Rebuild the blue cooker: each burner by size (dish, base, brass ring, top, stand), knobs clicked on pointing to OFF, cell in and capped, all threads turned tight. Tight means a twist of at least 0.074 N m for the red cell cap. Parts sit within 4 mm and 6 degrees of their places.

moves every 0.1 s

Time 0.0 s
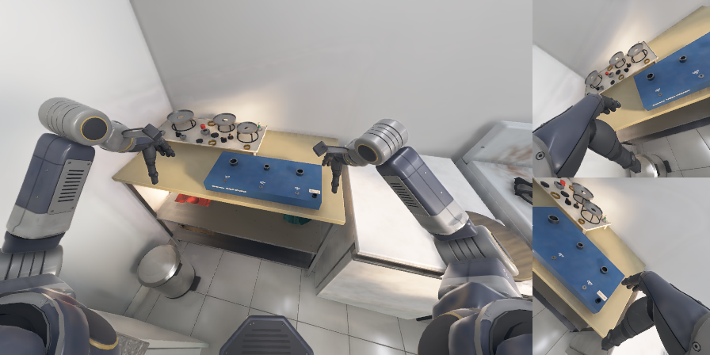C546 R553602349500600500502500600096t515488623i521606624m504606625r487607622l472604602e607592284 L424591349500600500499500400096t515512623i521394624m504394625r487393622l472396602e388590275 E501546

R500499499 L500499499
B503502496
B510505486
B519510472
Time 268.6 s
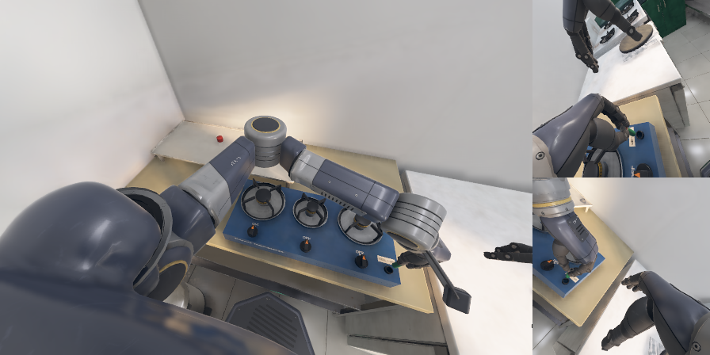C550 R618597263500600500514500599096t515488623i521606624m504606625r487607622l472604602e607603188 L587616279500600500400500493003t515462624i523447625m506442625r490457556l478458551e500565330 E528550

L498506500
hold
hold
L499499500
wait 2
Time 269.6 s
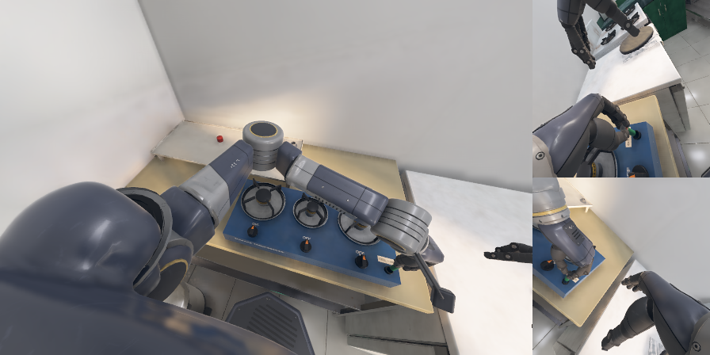C550 R618597263500600500514500599096t515488623i521606624m504606625r487607622l472604602e607603188 L587620279504600498400504493003t515463624i524447625m507442625r490457556l478458551e498568330 E528550

L497509499499500497500e497505501
L498510499
L498509500
L498509500
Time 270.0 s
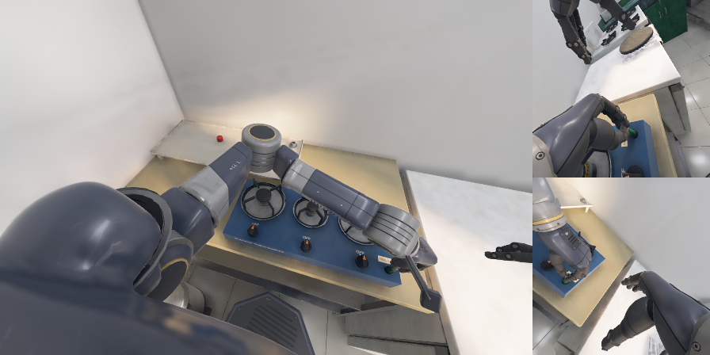C550 R618597263500600500514500599096t515488623i521606624m504606625r487607622l472604602e607603188 L586624279505600497400505493003t515463624i524447625m507442625r490457556l478458551e497570331 E528550

L499509500
L499509500
L499508499
L499508499
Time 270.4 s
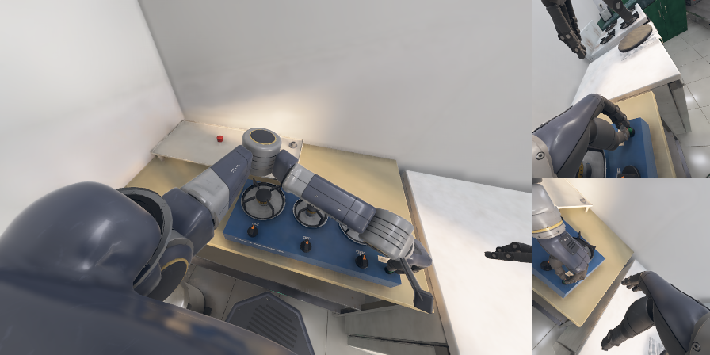C550 R618597263500600500514500599096t515488623i521606624m504606625r487607622l472604602e607603188 L586628279505600497400505493003t515463624i524447625m507442625r490457556l478458551e497573330 E528550

L498508500
L498507500
L499505500
hold
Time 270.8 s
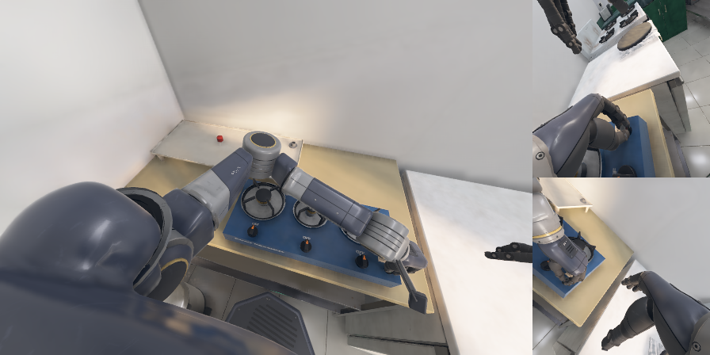C550 R618597263500600500514500599096t515488623i521606624m504606625r487607622l472604602e607603188 L586631279505600497400505493003t515463624i524447625m507442625r490457556l478458551e497575330 E528550

L499500500
hold
hold
Lt500493498i499502499m500504498
L499499500t500499500i500500501m500501500
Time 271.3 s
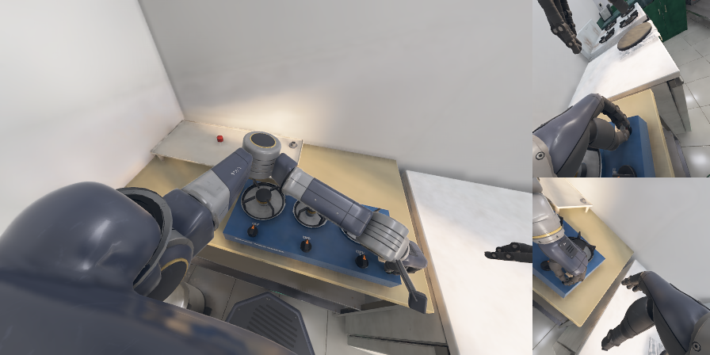C550 R618597263500600500514500599096t515488623i521606624m504606625r487607622l472604602e607603188 L586631279505600497400505493003t515463624i524447625m507442625r490457556l478458551e497575330 E528550

Lt500501500i500498500m500498500
L499498499t500503500i500497500m500497500
Lt500504499i500496499m500496499
L499496500t500507500i501491500m500494500r500501502l500501501
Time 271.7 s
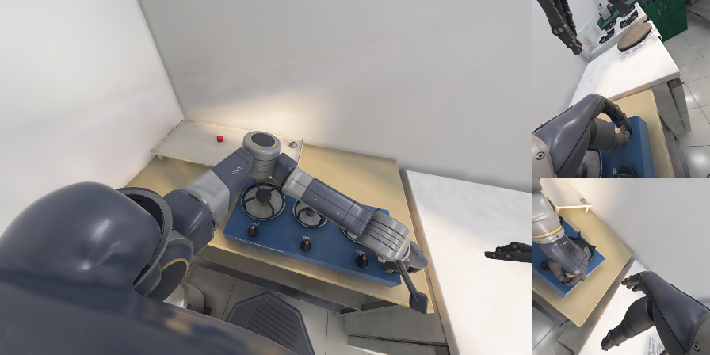C550 R618597263500600500514500599096t515488623i521606624m504606625r487607622l472604602e607603188 L586631279505600497400505493008t515465625i524445625m507439625r490457556l478458551e497575330 E528550

L498490500t500505500i500491500r500504504l501502505e501492501
L497482500m500498500r500501505l500501503e501486502
L493470505501499500500t500509500i499489500m500492500r500501503l501502506e497481505
L486463512500497500500r500499505e487480510
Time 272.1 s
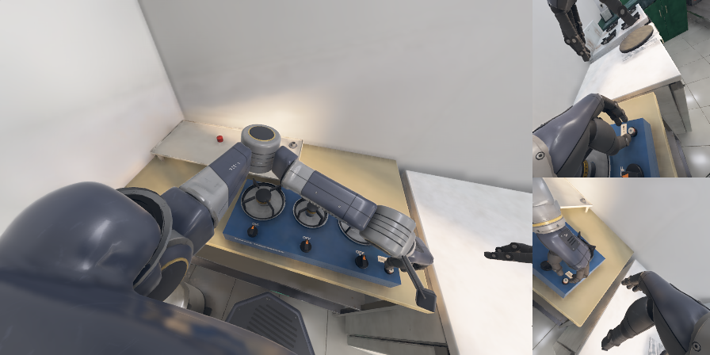C550 R618597263500600500514500599096t515488623i521606624m504606625r487607622l472604602e607603188 L586626279505600497400505493021t515471624i524435625m507434625r490459560l478460554e496569331 E528550

L476469523500495500500e475483514
L466480532500493501500l500500502e464489516
L461491537500492501500r500500502e457496515
L461497538500492500500e452500513
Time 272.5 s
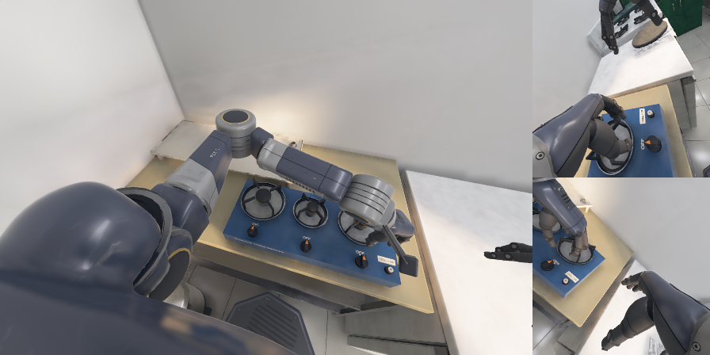C550 R618597263500600500514500599096t515488623i521606624m504606625r487607622l472604602e607603188 L573614293505600498402505482036t514479624i523427625m507427625r490459564l478461559e481564338 E528550

L461500538500492501500r500501501e451498510
L461500538500492501500r500501501e449499506
L461500538500492501500e448500502
L461500538500492501500e449500498
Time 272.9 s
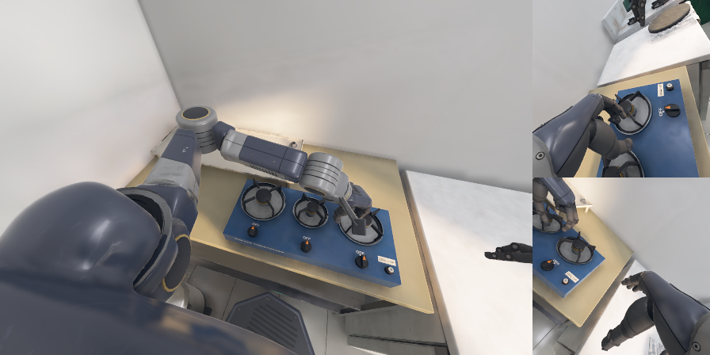C550 R618597263500600500514500599096t515488623i521606624m504606625r487607622l472604602e607603188 L556614310505600499405504470037t514479624i523427625m507427625r490460566l478461559e458564341 E528550

L461500538500492501500e451499494
L461499539501492501500e451497491
L461500539501492501500e452497488
L461500538500492501500e456498485
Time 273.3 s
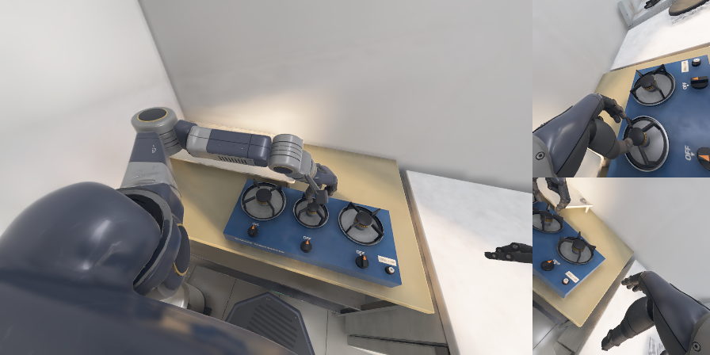C550 R618596263500600500514500599096t515488623i521606624m504606625r487607622l472604602e608603188 L539614328504600500409504459037t514479624i523427625m507427625r490460566l478461559e436563337 E528550

L461499538500492501500e458499482
L461499539500492500500e461498480
L461500538500492500500e466499480
L461500538500492501500e471499481
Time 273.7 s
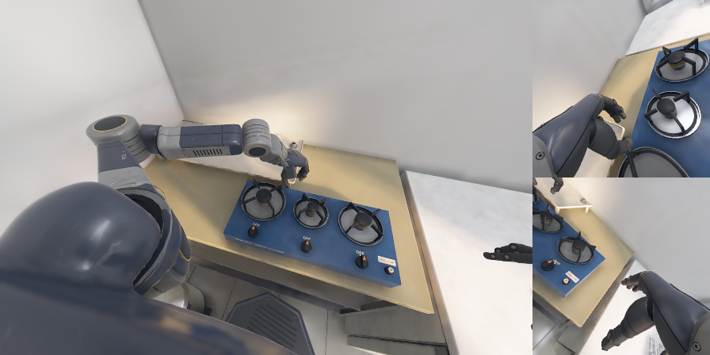C550 R618597263500600500514500599096t515488623i521606624m504606625r487607622l472604602e607603188 L522614345504600500415503448037t514479624i523427625m507427625r490460566l478461559e419563328 E528550

L462499539500492501500e476500482
L462499539500492501500e481500484
L462500538500492501500e483501485
L461500538501491500500e486502486
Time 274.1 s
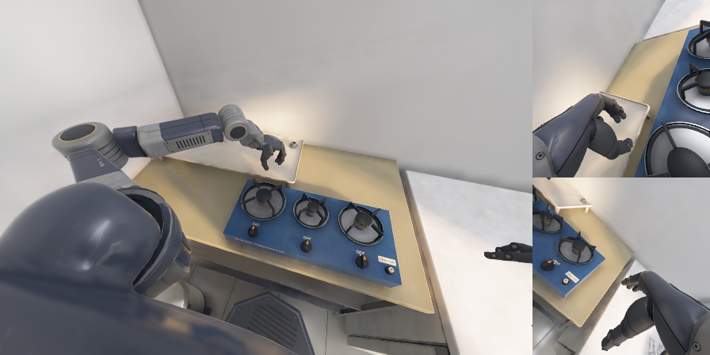C550 R618597263500600500514500599096t515488623i521606624m504606625r487607622l472604602e607603188 L506614363502600500422502438037t514479624i523427625m507427625r490460566l478461559e409563320 E528550

L461499538501491500500e488501488
L462499537500492501500e492501492
L462499538500492501500e494502494
L462500538500492501500e498504497
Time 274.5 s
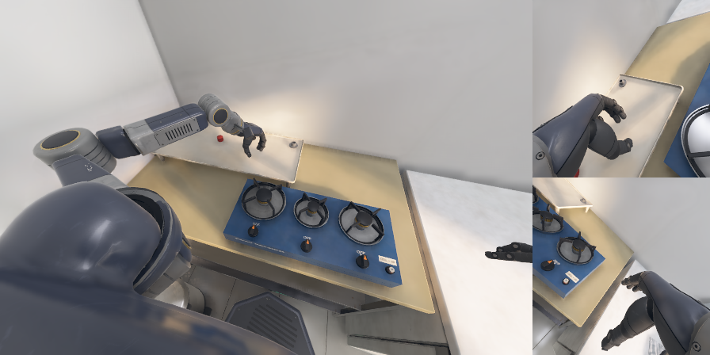C550 R618596263501600500514500599096t515488623i521606624m504606625r487607622l472604602e608603188 L491613378502600500429502429037t514479624i523427625m507427625r490460566l478461559e405564316 E528550

L462499538500492501500e500501500
L462500538500492500500e501501501
L462500538500492500500e504503504
L462499538501492501500e506502506
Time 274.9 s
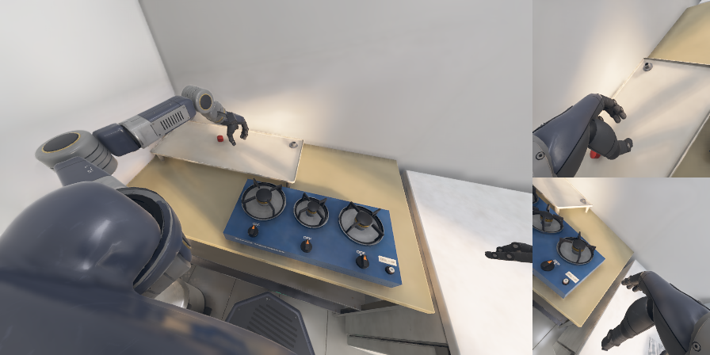C550 R618596263500600500514500599096t515488623i521606624m504606625r487607622l472604602e608603188 L472614397502600500440501420037t514479624i523427625m507427625r490460566l478461559e406565316 E528550

L462499538501492501500e508502508
L462499537500491501500e511500511
L463502537500492501500e515501514
L465506535501493501500e517504515
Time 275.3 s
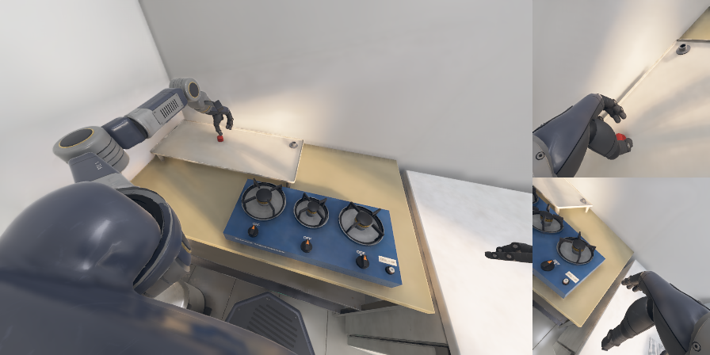C550 R618596263500600500514500599096t515488623i521606624m504606625r487607622l472604602e608603188 L457614412501600500449500414037t514479624i523427625m507427625r490460566l478461559e411565321 E528550

L472514527501494501500e516507513
L481519518500495500500
L490517509
L497512502
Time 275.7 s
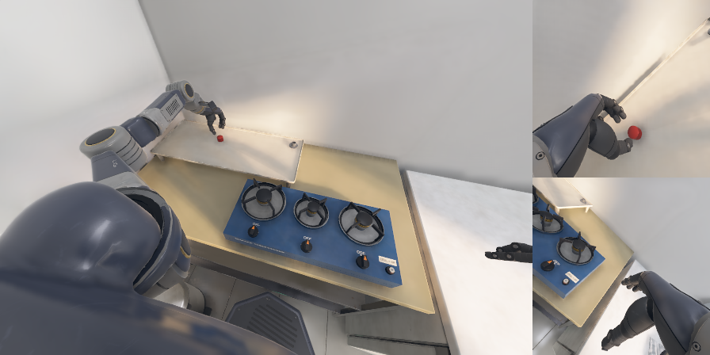C550 R618596263500600500514500599096t515488623i521606624m504606625r487607622l472604602e608603187 L446621423501600499456500410037t514479624i523427625m507427625r490460566l478461559e416569325 E528550

L500506499
hold
hold
hold
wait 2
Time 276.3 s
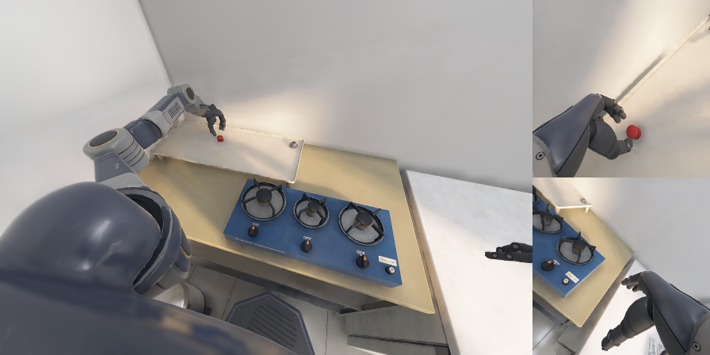C550 R618596263500600500514500599096t515488623i521606624m504606625r487607622l472604602e608603188 L446623424500600500456500410037t514479624i523427625m507427625r490460566l478461559e417570325 E528550

hold
L501499498
hold
hold
hold
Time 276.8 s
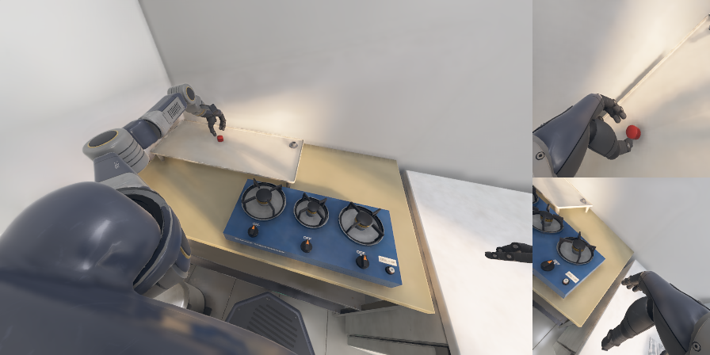C550 R618596263500600500514500599096t515488623i521606624m504606625r487607622l472604602e608603188 L446623424500600500456500410037t514479624i523427625m507427625r490460566l478461559e416570325 E528550

L501504498
L501509498
L500514499
L500517499t501495500i500503501m500504500
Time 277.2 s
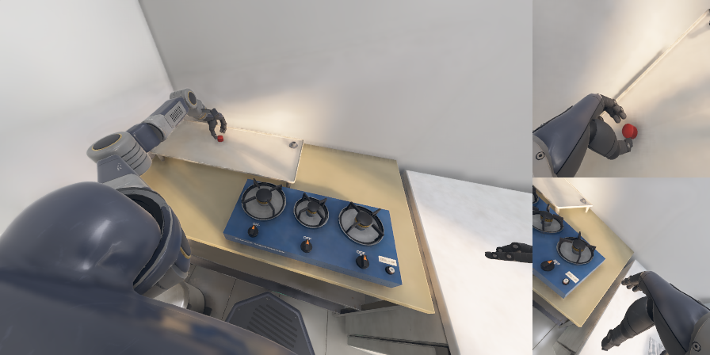C550 R618596263500600500514500599096t515488623i521606624m504606625r487607622l472604602e608603188 L447628423500600499456500410037t514479624i523427625m507427625r490460566l478461559e417572325 E528550

L500514498m500505500
L500508499t500495500i500504500m500505500
L500503499t500496500i500506500m500505500
L500501498t500496500i500506500m500505500
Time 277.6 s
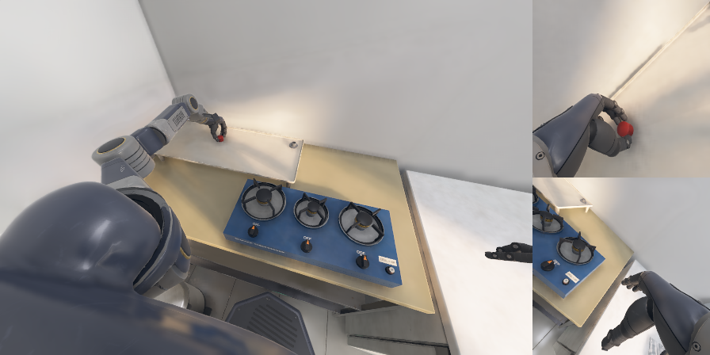C550 R618596263500600500514500599096t515488623i521606624m504606625r487607622l472604602e608603188 L447632423500600500456500410025t515473625i523433626m507433626r490460566l478461559e418575325 E528550

Lt500496500i500505500m500505500
Lt500501500i500506500m500500499
Lt500496499i500503499m500502499
Lt501489497i500504498m499505498r500500498l501500499
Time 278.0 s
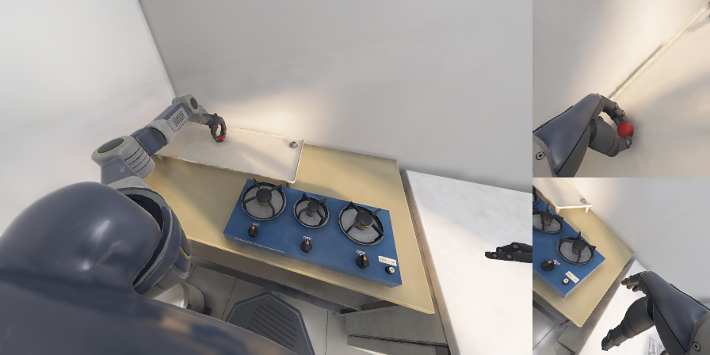C550 R618596263500600500514500599096t515488623i521606624m504606625r487607622l472604602e608603188 L447632423500600500456500410023t515474625i524437626m507434625r490460566l478461559e418575325 E528550

Lt501484496i499504498m499507498r500500497l501500497
L500499499t501488497m500505498
L500494499r500500497
L500487499r500500497l501499498
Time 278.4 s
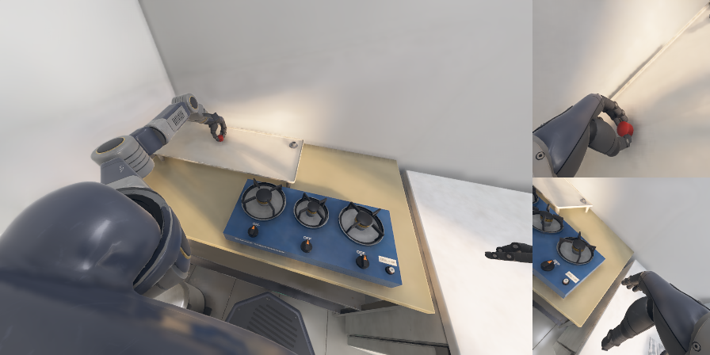C550 R618596263500600500514500599096t515488623i521606624m504606625r487607622l472604602e608603188 L447630423500600500456500410022t515472624i524436625m507435625r490460562l479461556e418575325 E528550

L502475497l501499498e495485498
L506463492r500500497l500499498e491479497
L515461483e486480491
L527470472500499500500r500499497l500500498e483481488
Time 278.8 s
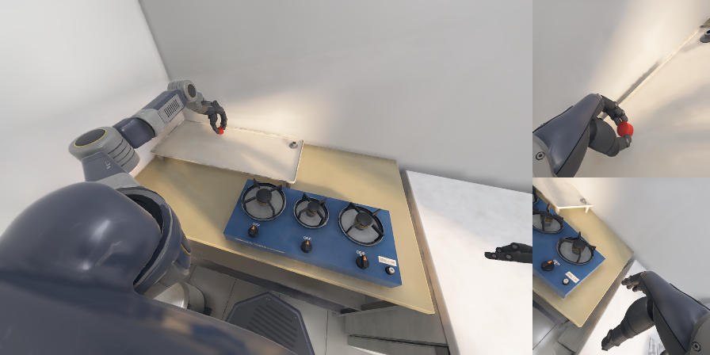C550 R618597263500600500514500599096t515488623i521606624m504606625r487607622l472604602e608603187 L450618420500600500456500410022t515472624i524436625m507435625r490460560l479460554e413567323 E528550

L534483464e483485486
L538493461t501488497i499506499m499507498r500499498l500499498e487490488
L539498460500499500500t501486496i499507498e490490490
L539499460m499508497r499499499e493490493
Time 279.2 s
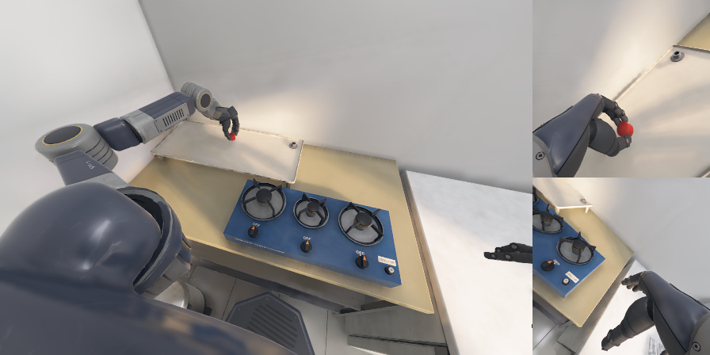C550 R618597263500600500514500599096t515488623i521606624m504606625r487607622l472604602e607603188 L468614401499600501458500409021t515472624i524436625m506435625r490459557l478459552e407562318 E528550

L539499460l500499499e497492498
L539499460i499507498r500499499e502492502
R501499497 L539499460r500499499e505492505
R503499494 L538500460499499499500e508495508
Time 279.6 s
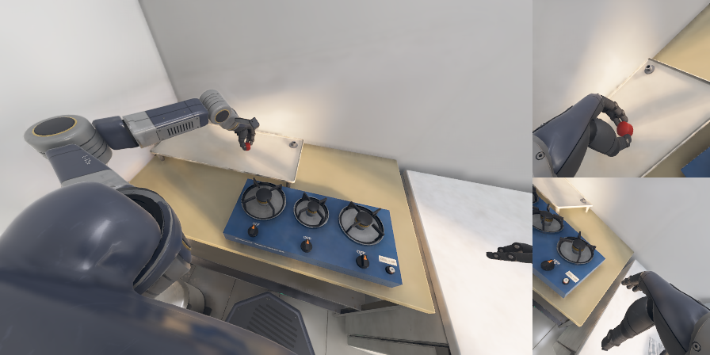C550 R618596263500600500514500599096t515488623i521606624m504606625r487607622l472604602e608603188 L485613384500600500458500409021t515472624i524436625m506435625r490458556l478458551e407557318 E528550

R507500488 L538499460e510495510
R512500482 L538500459500499500500e515495514
R516500476 L539500459e521496518
R519499472 L539499461500499500500e524498520
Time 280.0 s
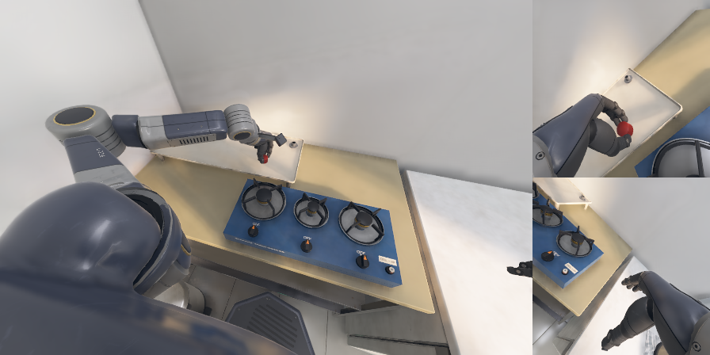C550 R624596254500600500514500599096t515488623i521606624m504606625r487607622l472604602e605604184 L502613367500600501459500409021t515472624i524436625m506435625r490458556l478458551e413555323 E528550

R520500472 L538499461e528499521
R518500474 L538500460e533499522
R515499477 L538500460499499500500e539499523
R512499482 L538499461e547500522
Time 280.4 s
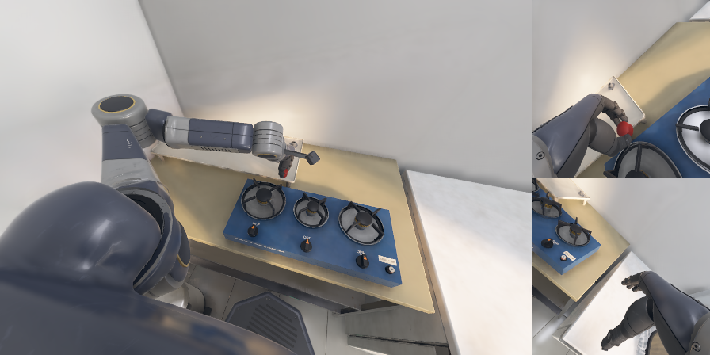C550 R632596244500600500514500599096t515488623i521606624m504606625r487607622l472604602e602603179 L519613349500600500460500408021t515472624i524436625m506435625r490458556l478458551e427555333 E528550

R508500487 L538499460e549503520
R505500491 L538500460e555501516
R502499494 L537500461500499500500e558500512
L537500461e561504507
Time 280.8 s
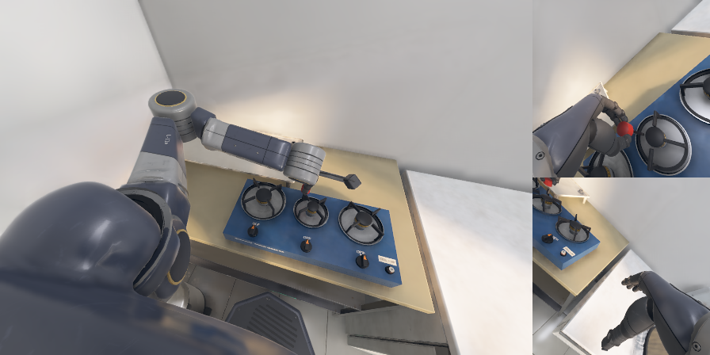C550 R634596240500600500514500599096t515488623i521606624m504606625r487607622l472604602e601603178 L536613332500600500461500408021t515472624i524436625m506435625r490458556l478458551e451555340 E528550

L538499460500499499500e561504502
L537500460t500488497i499506498m501506498r500499500e561503496
L537500460t500487496i499507498m501507497e559502491
L538499460t501486496e559502485
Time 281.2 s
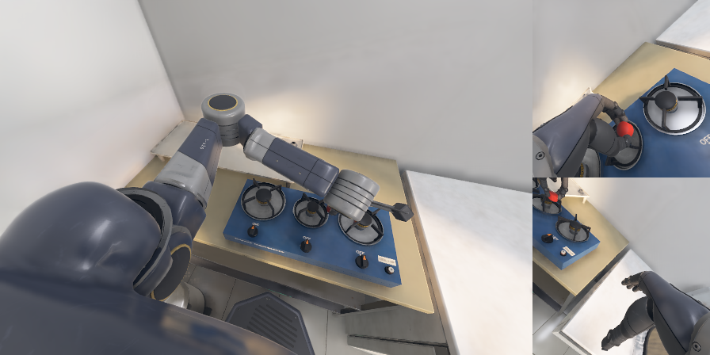C550 R634596240500600500514500599096t515488623i521606624m504606625r487607622l472604602e600603178 L553613315500600500462500407021t514472624i524437625m507435625r490457556l478458551e478556339 E528550

L537499460500499500500e556503481
L537499461e555503475
L537499461e550503472
L537500460e546503469
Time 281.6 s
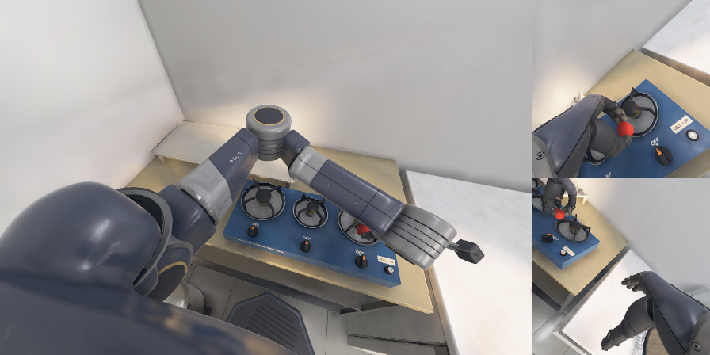C550 R634597241500600500514500599096t515488623i521606624m504606625r487607622l472604602e600603178 L570614297500600500463500407021t515472624i524437625m507435625r490457556l478458551e502557329 E528550

L536502461500499499500e543505466
L536503462e539505464
L530510467e531505467
L521518476
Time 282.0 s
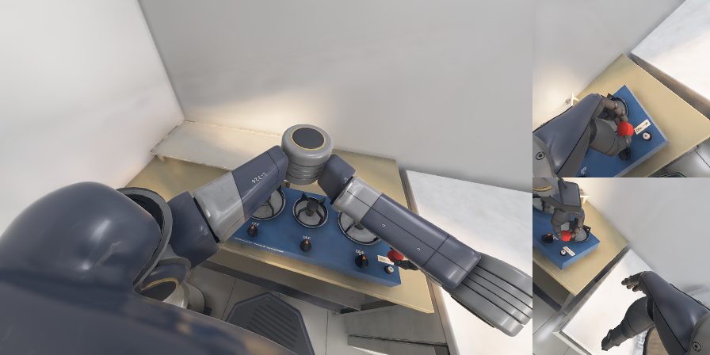C550 R634596241500600500514500599096t515488623i521606624m504606625r487607622l472604602e600603178 L585617282500600500464500407021t515472624i524437625m507435625r490457556l478458551e518559314 E528550

L512519486
L504516495
L499510499
hold
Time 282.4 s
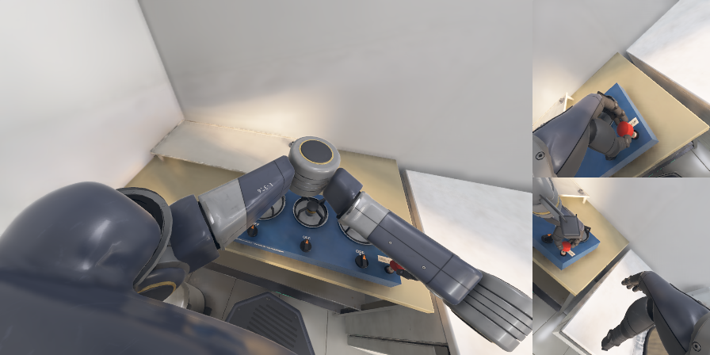C550 R634596241500600500514500599096t515488623i521606624m504606625r487607622l472604602e600603178 L587623280500600500464500407021t515472624i524437625m507435625r490457556l478458551e522563309 E528550

L498500500
hold
hold
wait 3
L498500500
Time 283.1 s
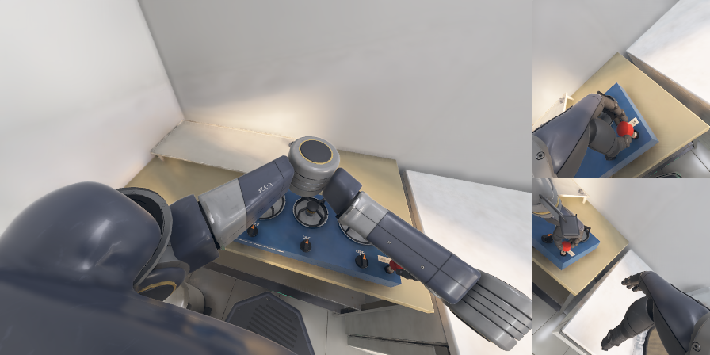C550 R634596241500600500514500599096t515488623i521606624m504606625r487607622l472604602e600603178 L587623280500600500464500407021t515472624i524437625m507435625r490457556l478458551e522564309 E528550

L497500500t503485496
hold
hold
Lt501487497i499506499m499506498
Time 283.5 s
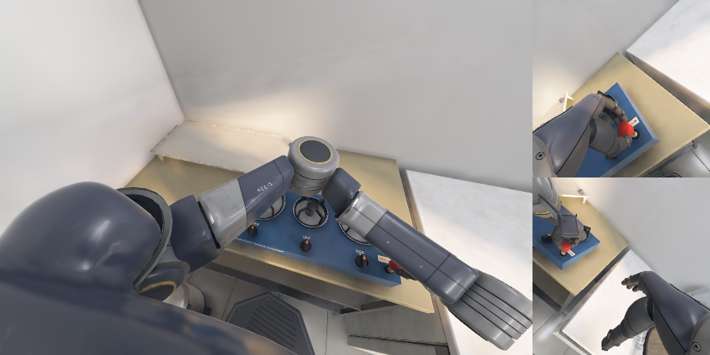C550 R634596241500600500514500599096t515488623i521606624m504606625r487607622l472604602e600603178 L587623280500600500464500407021t516472624i524436625m507435625r490457556l478458551e521564310 E528550

Lt501490498i499505499m499505499
L499501499
L498505498
L498508498t500490497
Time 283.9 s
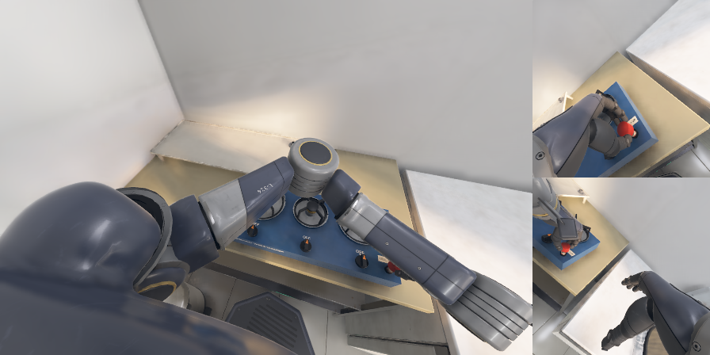C550 R634596241500600500514500599096t515488623i521606624m504606625r487607622l472604602e600603178 L587625280500600500464500407022t516472624i524436626m506435625r490457556l478458551e521564309 E528550

L498510498
L498510499
L499510499
L499508500
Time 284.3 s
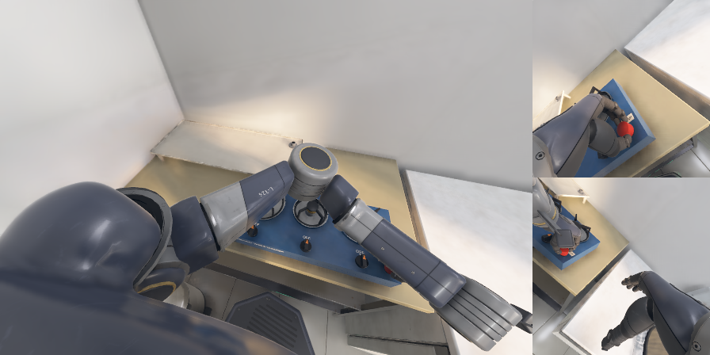C550 R634596241500600500514500599096t515488623i521606624m504606625r487607622l472604602e600603178 L587629279500600500464500407022t515472624i524436626m506435625r490457556l478458551e522567309 E528550

L499506500
L498504500e501498499
Le501497499
Lt500488497m500506497
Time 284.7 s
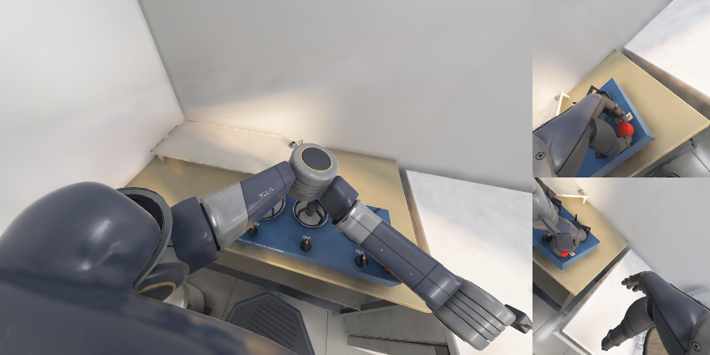C550 R634596241500600500514500599096t515488623i521606624m504606625r487607622l472604602e600603178 L587631279501600500464500407021t515472624i524436626m506435625r490457556l478458551e522567309 E528550

Lt500486497i499506498
Lt501485496i499507498m500507497
L498501500500511501500t501482495i499508497m500508497
L499500500500532501500t501481494i498509497
L498500500500547500500e472492534
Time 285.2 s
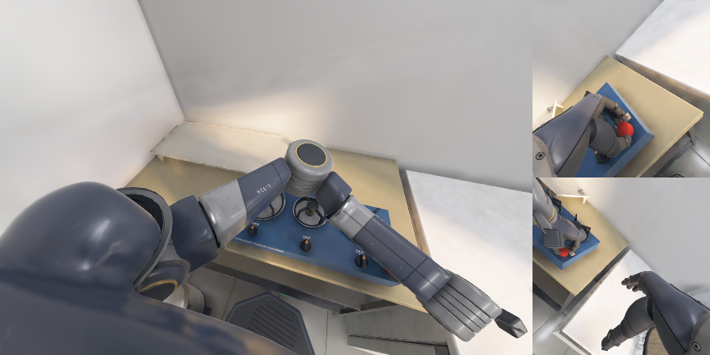C550 R634597241500600500514500599096t515488623i521606624m504606625r487607622l472604602e600603178 L587631280500600500445500417021t515472624i524437625m506436625r490457556l478458551e518567314 E528550

L498500501500552500500e467488536
L498500501500552500500i499508498
L498500501500552500500e467493527
L498501501500548500500e475485519
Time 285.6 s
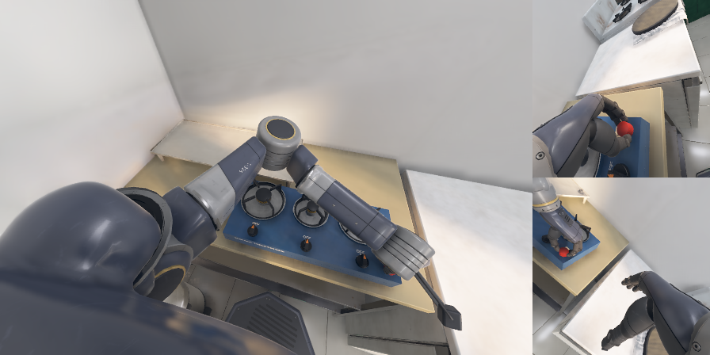C550 R634596241500600500514500599096t515488623i521606624m504606625r487607622l472604602e601603178 L587631279499600500402499480021t516472624i523437625m506436625r490457556l478458551e504562327 E528550

L498501501500540500500
L498500501499533500500
L499500501499531500500
L499500501500532500500
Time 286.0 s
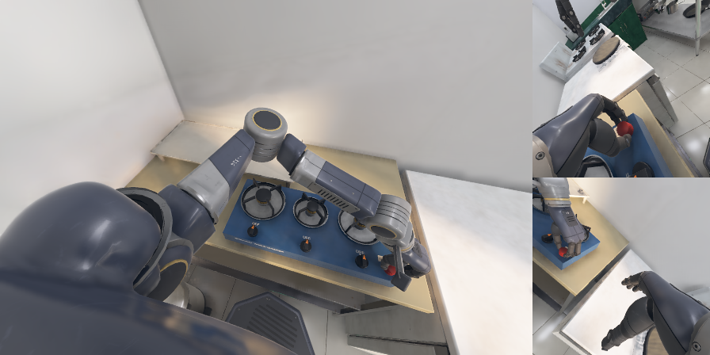C550 R634597241500600500514500599096t515488623i521606624m504606625r487607622l472604602e600603178 L587631279499600500406499533021t516472624i524436625m506436625r490457556l478458551e499562331 E528550

L499500501500532499500
L500500500500532499500e500535495
L500500500500537500500e508539487
L499500501500542500500e520532479
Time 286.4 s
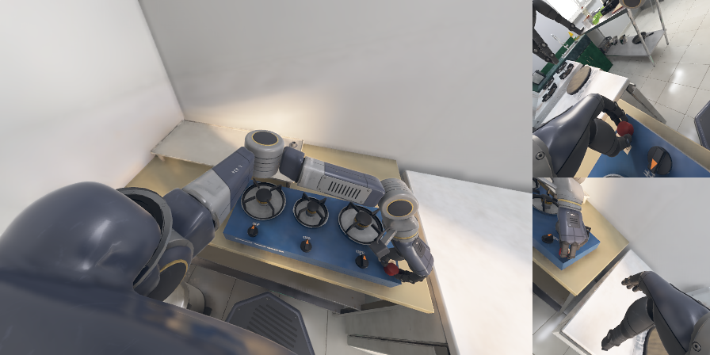C550 R634596241500600500514500599096t515488623i521606624m504606625r487607622l472604602e601603178 L587631279500600501434500575021t516472624i524436625m506436625r490457556l478458551e500575328 E528550

L499500501500547500500t499482495i498510497
L499500500500550501500t499483495i498509497
L500500500500549500500t500492498i499505499m500504499
L500500500500546500500t501500500i501500500m500499500
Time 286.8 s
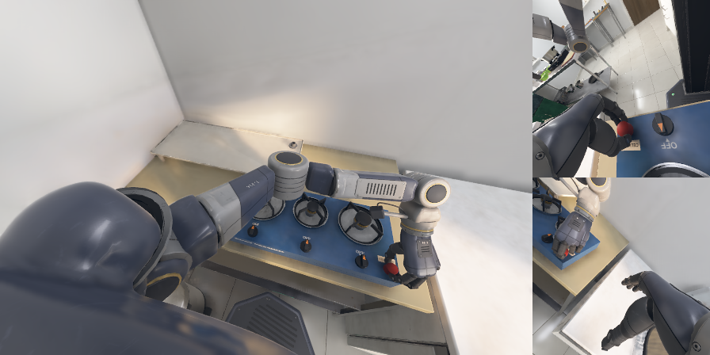C550 R634597241500600500514500599096t515488623i521606624m504606625r487607622l472604602e600603178 L587631279500600500500500600021t516472624i523436625m506435625r490457556l478458551e515577315 E528550

L499499500500539500500t500502500i500498500m500498500
L499499499500523500500t499503500i500497500m500497500
Lt499504500i499496500m500497500
Lt499505500i500494500m500496500r500502502l500501502
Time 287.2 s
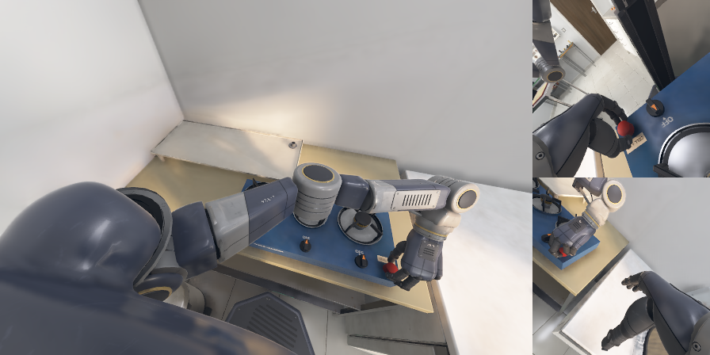C550 R634597241500600500514500599096t515488623i521606624m504606625r487607622l472604602e600603178 L587632280500600500535500593026t516474624i524433626m506433625r490457556l478458551e524574303 E528550

Lt499503500m500497500r500503504
Li500498500r500502507l501502506
L498499499m500499500l500501503
Lr500500503l501502504
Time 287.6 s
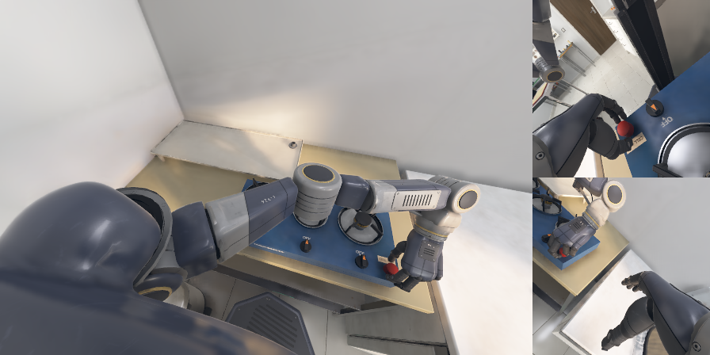C550 R634597241500600500514500599096t515488623i521606624m504606625r487607622l472604602e600603178 L587631279500600500536500593034t515478624i524428626m506429625r490460562l478460556e525574302 E528550

L498499499r500500502l501501503
Lr500500502l501501503
Lr500500502
Lr500500502l500500501
hold
L498500499500489500500e492501514
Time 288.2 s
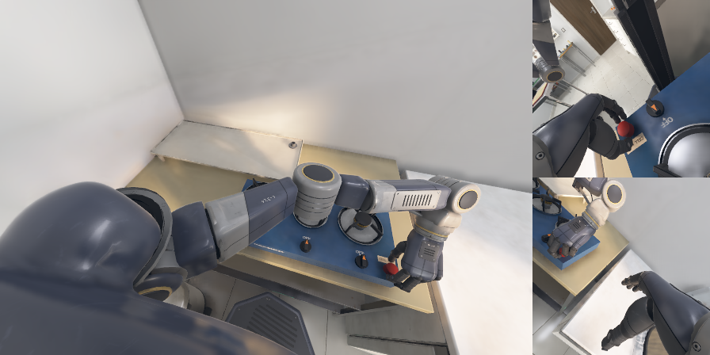C550 R634597241500600500514500599096t515488623i521606624m504606625r487607622l472604602e600603178 L587631279500600500536500593034t515478624i524429626m506429625r490460566l479461559e524574302 E528550

L498501499500472500500
L497501500500461500500
L497499501500454499500e458514541
L498499500500451499500
